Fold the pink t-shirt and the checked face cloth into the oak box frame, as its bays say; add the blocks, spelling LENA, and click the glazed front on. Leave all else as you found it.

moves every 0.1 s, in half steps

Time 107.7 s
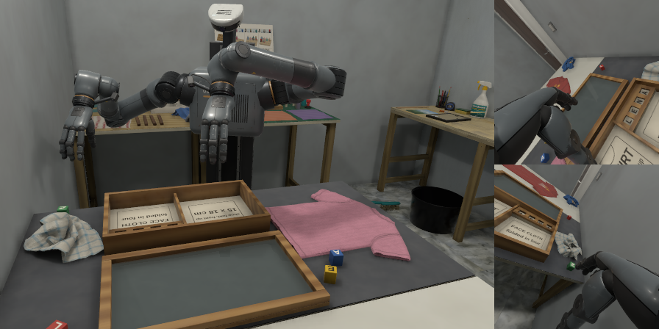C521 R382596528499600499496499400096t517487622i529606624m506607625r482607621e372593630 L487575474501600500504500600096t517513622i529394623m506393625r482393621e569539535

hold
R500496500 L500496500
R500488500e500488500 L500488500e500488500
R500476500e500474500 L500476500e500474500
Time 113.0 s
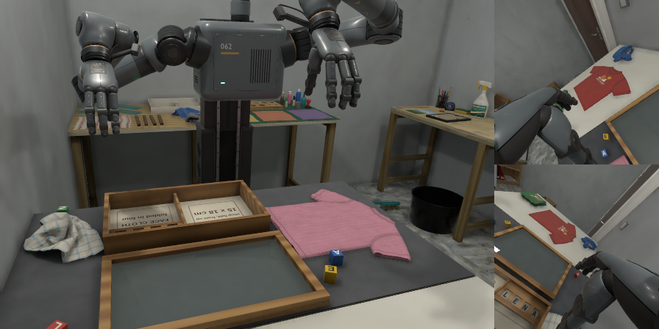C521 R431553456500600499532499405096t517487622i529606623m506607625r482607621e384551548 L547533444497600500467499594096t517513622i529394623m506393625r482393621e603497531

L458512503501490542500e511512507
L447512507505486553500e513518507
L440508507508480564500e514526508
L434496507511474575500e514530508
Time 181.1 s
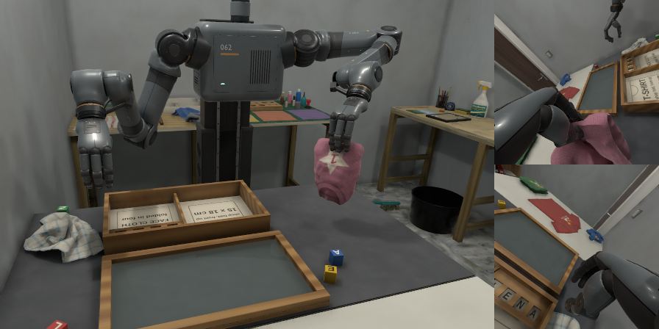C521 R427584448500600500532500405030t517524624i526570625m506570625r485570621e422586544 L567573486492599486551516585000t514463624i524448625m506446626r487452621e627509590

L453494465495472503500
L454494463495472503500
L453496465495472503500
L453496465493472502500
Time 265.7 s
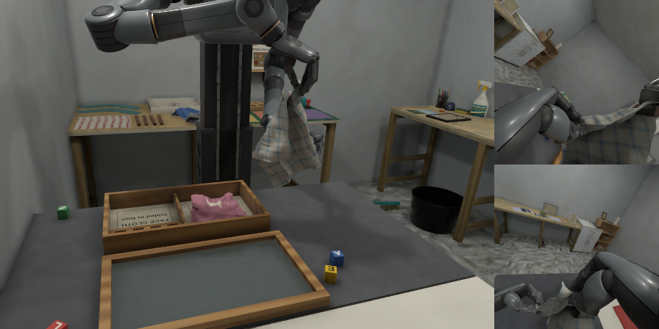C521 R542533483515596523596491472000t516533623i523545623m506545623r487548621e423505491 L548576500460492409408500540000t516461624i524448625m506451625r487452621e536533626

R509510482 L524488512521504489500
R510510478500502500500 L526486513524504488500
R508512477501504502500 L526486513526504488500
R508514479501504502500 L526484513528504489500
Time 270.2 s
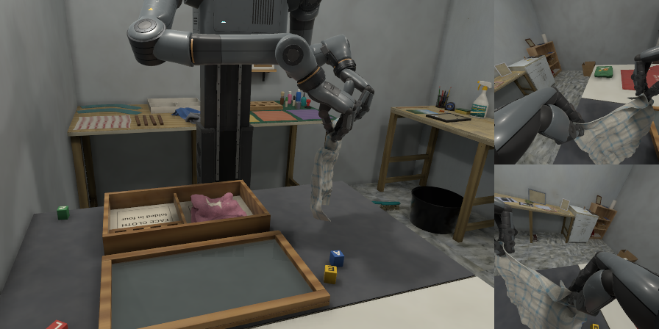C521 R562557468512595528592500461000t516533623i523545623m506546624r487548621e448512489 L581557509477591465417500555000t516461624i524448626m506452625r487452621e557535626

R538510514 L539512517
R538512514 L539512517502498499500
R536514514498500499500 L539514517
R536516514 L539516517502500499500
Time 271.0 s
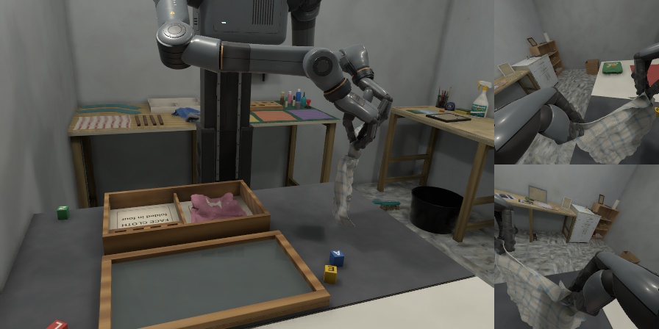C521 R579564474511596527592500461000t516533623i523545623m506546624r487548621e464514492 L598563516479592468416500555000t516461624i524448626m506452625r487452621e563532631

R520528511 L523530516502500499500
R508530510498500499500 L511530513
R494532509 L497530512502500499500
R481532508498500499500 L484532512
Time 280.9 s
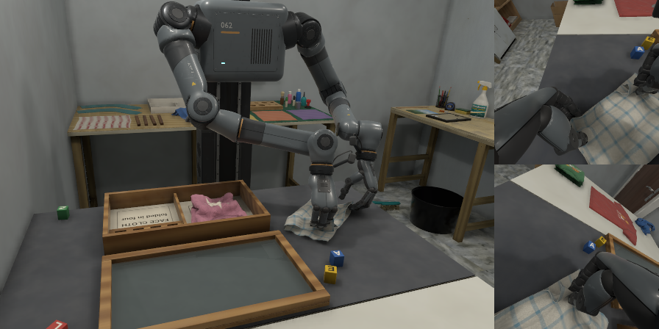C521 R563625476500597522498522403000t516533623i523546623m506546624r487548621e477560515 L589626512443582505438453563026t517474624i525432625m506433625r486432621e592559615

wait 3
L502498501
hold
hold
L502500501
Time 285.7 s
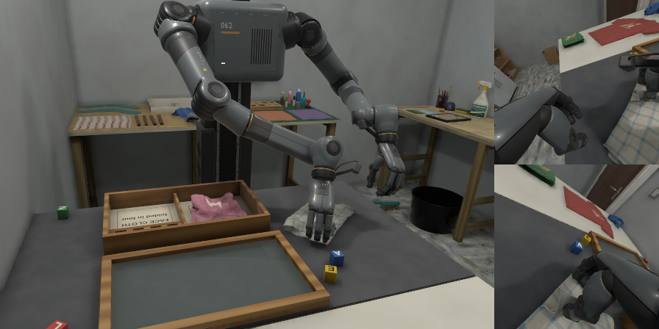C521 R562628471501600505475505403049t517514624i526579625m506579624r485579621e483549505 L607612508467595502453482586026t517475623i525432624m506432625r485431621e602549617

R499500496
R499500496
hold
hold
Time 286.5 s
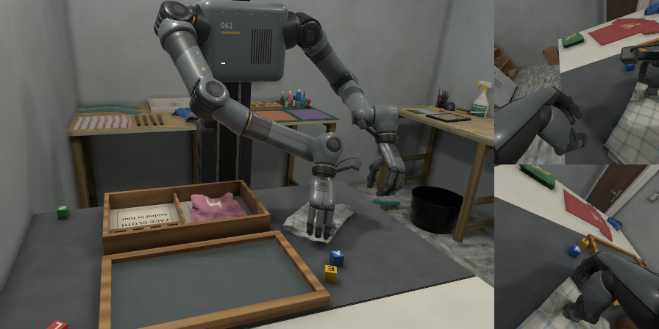C521 R562624470501600504477504403049t517514624i526579625m506579624r485579621e482549504 L607612508467594502453482586026t517475623i525432624m506432625r485431621e602549617

R498468499500494500500
R498468499500494500500
R500470500500494500500
R500482500
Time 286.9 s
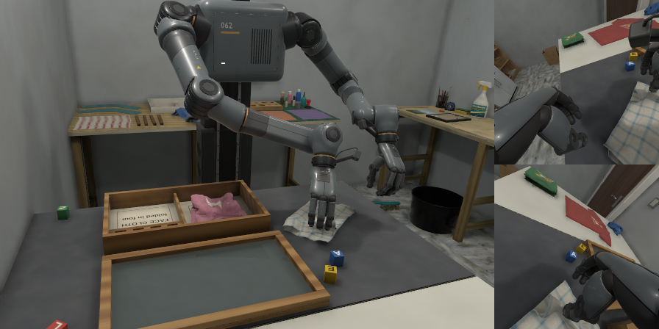C521 R562618470501600503481503402049t517514624i526579625m506579624r485579621e479548501 L607612508467595502453482586026t517475623i525432624m506432625r485431621e602549617

hold
R500500500
hold
R502500501
R508500500498498501500
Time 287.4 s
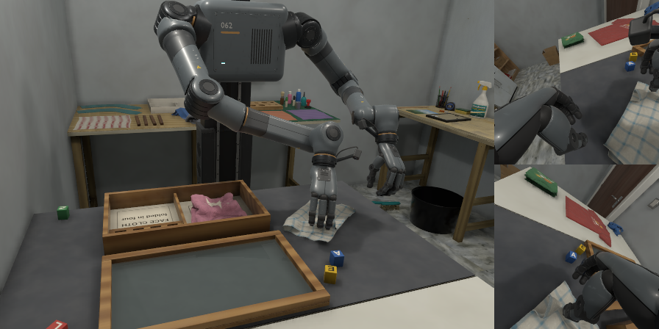C521 R563618470500600503481503402049t517514624i526579625m506579624r485579621e479547501 L607612508467595502453482586026t517475623i525432624m506432625r485431621e602549617

R515500500496498501500
R525500498493498502500e531488508
R532502496491496504500e543478509
R535504499489496503500e548474513
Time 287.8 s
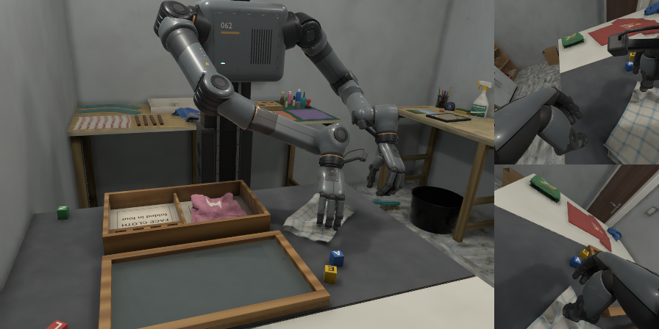C521 R568618470498600498483497401049t517514624i526579625m506579624r485579621e485545502 L607612508467595502453482586026t517475623i525432624m506432625r485431621e602549617

R533506498489496503500e547476519
R527506499489494503500e542484521
R519506499487494503500e534492521
R510510501489496503500e525496521
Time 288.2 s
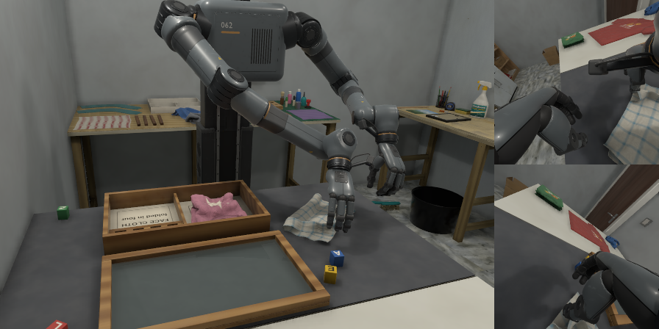C521 R573620469495599489487488402049t517514624i526579625m506579624r485579621e494541507 L607612508467595502453482586026t517475623i525432624m506432625r485431621e602549617

R506516502491498504500e522498520
R501524502e521500522
R499524502496500501500e515504523
R499512502
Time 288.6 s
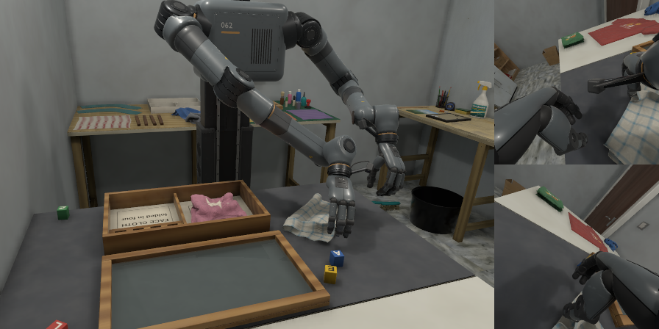C521 R574625469494599484488484402049t517514624i526579625m506579624r485579621e498541512 L607612508467595502453482586026t517475623i525432624m506432625r485431621e602549617

R499504502
hold
hold
R500504500500496500500
R500508500501490498500
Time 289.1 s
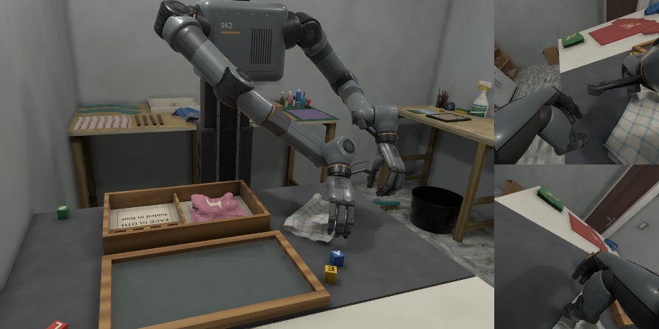C521 R574625469494599484489484402049t517514624i526579625m506579624r485579621e498541512 L607612508467595502453482586026t517475623i525432624m506432625r485431621e602549617

R498512499501486496500
R496514499502484494500
R492510498500488494500
R487506494499494498500
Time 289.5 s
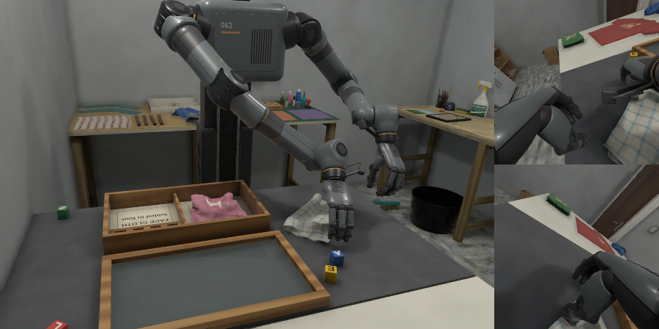C521 R573627469499599484498484401049t517514624i526579625m506579624r485579621e494542507 L607612508467595502453482586026t517475623i525432624m506432625r485431621e602549617

R482502489498500499500
R479500486498504499500
R477500484498508499500
R480500480498508499500
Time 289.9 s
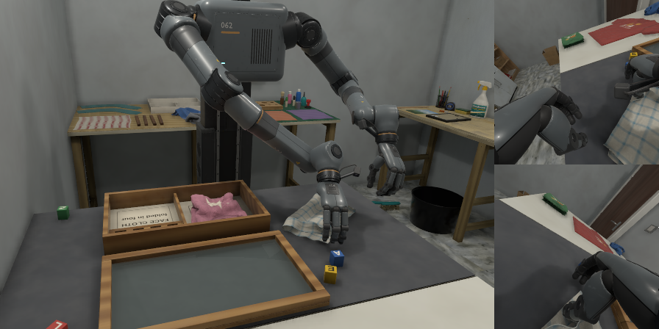C521 R570628467499599483497483402049t517514624i526579625m506579624r485579621e490542504 L607612508467594501453482586026t517475623i525432624m506432625r485431621e602549617

R485500479498510501500
R487500478498510501500
R489498480498510501500
R488498482496510499500
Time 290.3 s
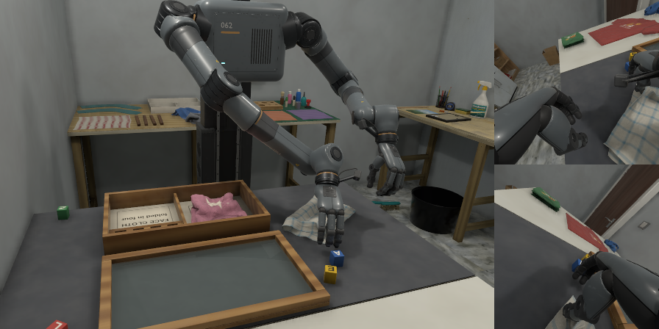C521 R566628462497598481490481402049t517514624i526579625m506579624r485579621e490543505 L607612508467595502453482586026t517475623i525432624m506432625r485431621e602549617

R493498488498508499500
R494498490
R497498495500502500500
R499500498
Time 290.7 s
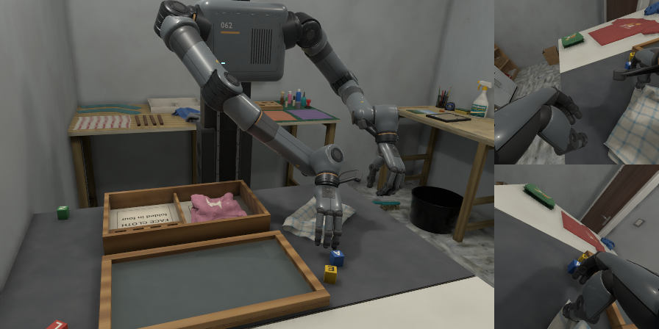C521 R565627460497598480485480403049t517514624i526579625m506579624r485579621e490543505 L607612508467595502453482586026t517475623i525432624m506432625r485431621e602549617

hold
hold
hold
R494500498500502500500
R489500495500504500500
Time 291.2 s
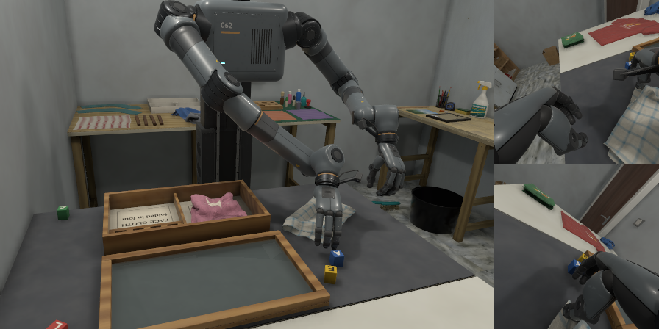C521 R564627459497598480484480403049t517514624i526579625m506579624r485579621e490543505 L607612508467595502453482586026t517475623i525432624m506432625r485431621e602549617

R484498490500508500500
R481498485500510500500
R476498481499512502500e494494490
R475496477499512502500e495494488
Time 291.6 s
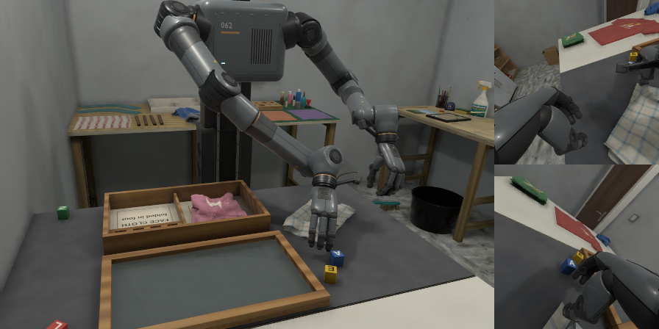C521 R560627457495598480478480405049t517514624i526579625m506579624r485579621e489543503 L607612508467595501453482586026t517475623i525432624m506432625r485431621e602549617

R481492476500510500500e496494491
R493488480501506498500
R501482480502502499500
R508474479504498499500
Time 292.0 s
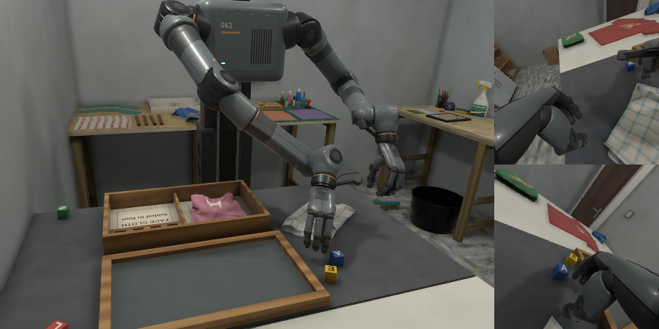C521 R558625452495598482473481406049t517514624i526579625m506579624r485579621e488541501 L607612508467595502453482586026t517475623i525432624m506432625r485431621e602549617

R508470486506494500500
R507472496506492500500
R508472502504492499500
R508472508507490498500
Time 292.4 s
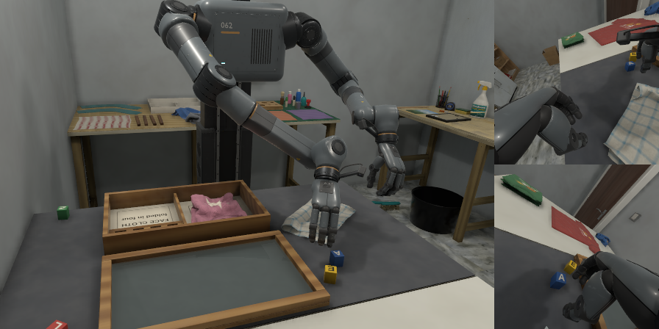C521 R560618450496599485478485404049t517514624i526579625m506579624r485579621e486538497 L607612507467595502453482586026t517475623i525432624m506432625r485431621e602549617

R508474510507490498500
R509478513506492500500
R507482514504494499500
R503488511502496499500
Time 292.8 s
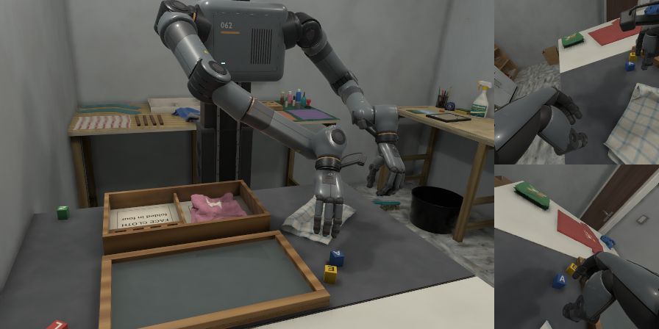C521 R562613453498599489484489402049t517514624i526579625m506579624r485579621e482535493 L607612508467595502453482586026t517475623i525432624m506432625r485431621e602549617

R502494507
hold
hold
hold
R497498512502498501500t500507500i500495500m500495500r500495500 L500500500499506498500t500504500i500496500m500496500r500496500
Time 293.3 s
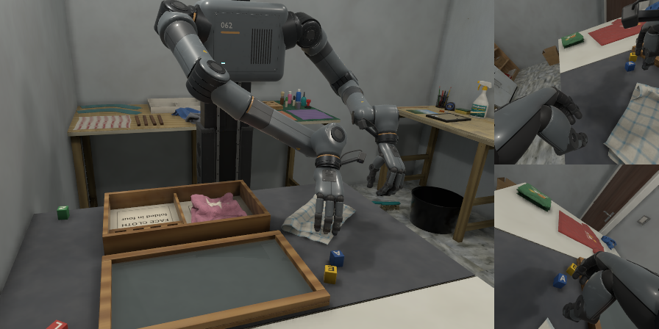C521 R562613454498599490484490402049t517514624i526579625m506579624r485579621e482535493 L607612508467595502453482586026t517475623i525432624m506432625r485431621e602549617

R496496524502498499500e492494492 L501498498497512497500
R497496536503496497500i500495500m500495500e486494490 L499496498497518497500
R496494547503496497500i500499500m500499500r500497500e484500492 L497494495495524497500
R494494554503494497500t501509498i500495499m500498499e482504491 L495496495495528495500
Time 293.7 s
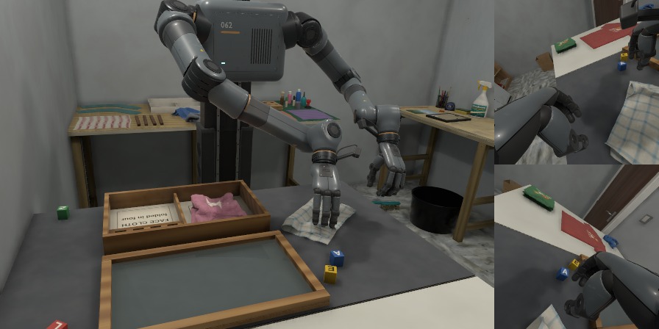C521 R562612461500600492487492401037t517521624i526574625m506574624r485574621e479534491 L607611507470595503464486592034t517478623i526428624m506428625r485428621e605547617

R494494554503494495500t500501500i500499500m500499500e479504492 L496496493493530494500
R492496554505494495500t500507499i500495500m500498500e479506494 L494496492493532494500
R491496551505494497500t499496501i500500501e483506495 L494496492493532496500
R491498549503496497500e488506499 L492498492495532497500
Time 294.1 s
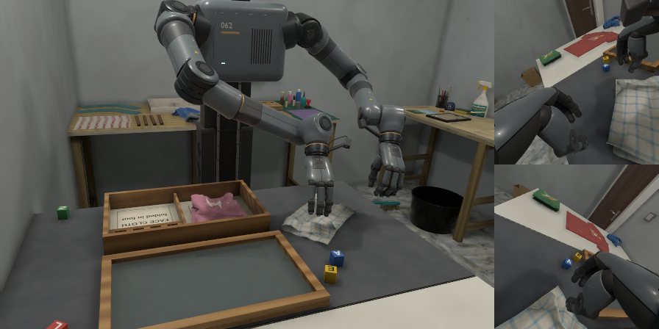C521 R560610473504600494491495401029t517526623i526570625m506572624r485573621e475535490 L606611506475597505486491599034t517479623i526428624m506428625r485427621e609542614

R490500547501498498500i500502500e490504499 L490498491494532498500
R491502543501498498500t500498500 L488500491494532498500
R491502541501498498500 L488500491494532498500
R489502541501498498500 L484498490494532498500
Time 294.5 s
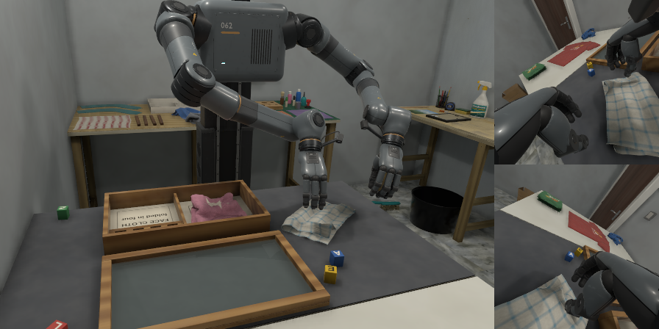C521 R558611483506600495493495400034t516521624i526572625m506572624r485573621e473537490 L604611504477597507510495599034t517479623i526428624m506428625r485427621e613539610

R490504539501498498500 L482498489494534498500
R490504537501498498500 L480498489494534498500
R491504535501498498500 L478500488494532498500
R494502531 L475500485494532498500
